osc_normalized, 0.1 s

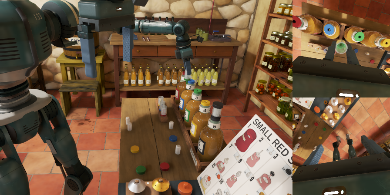R 526 -69 508, 0 0 -100, 0 -100 0, 110. L 478 569 289, 21 16 -96, 57 -82 -1, 30. Base. Camera 813 -419 655, -44 77 -45, 86 51 3

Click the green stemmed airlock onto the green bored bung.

[0.000, 0.000, 0.000, 0.000, 0.000, 0.000, -1.00, 0.118, -0.060, 0.029, -0.003, 0.003, -0.018, 0.62, 0.000, 0.000, 0.000]
